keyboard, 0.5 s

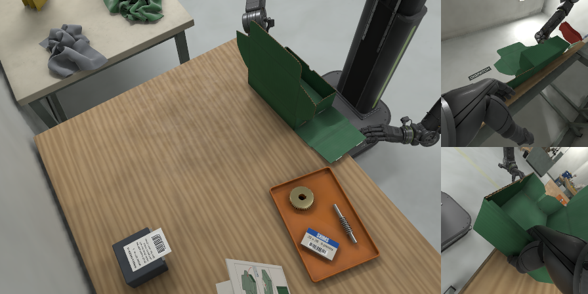R 108 1075 933, -10 99 14, 55 17 -82, 4, tips 13 36 102, 19 52 103, 4 53 102, -10 53 101, -23 54 91. L 446 1156 678, -83 56 -3, 56 83 2, 74, tips 13 4 104, 18 -83 105, 3 -83 106, -11 -84 102, -23 -83 88. Base. Camera 1872, -5 87 49, 100 6 0

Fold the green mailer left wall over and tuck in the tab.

R> d1 f3 x4 L> a36 r27 s28 e1 x1
